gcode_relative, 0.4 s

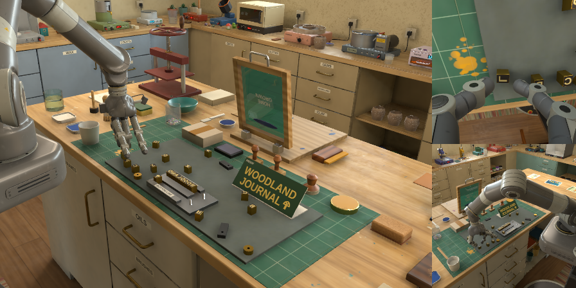R 569 205 67, -2 -5 -100, -39 -92 5, 26, tips 0 -26 175, 30 122 159, 0 23 178, -30 124 157. Base. Camera -332 -832 693, 74 53 -42, 59 -81 2

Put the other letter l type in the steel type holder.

G91 G1 X0.1 Y-0.1 Z-5.4 A-0.2 B0.2 C0.7 S25.6
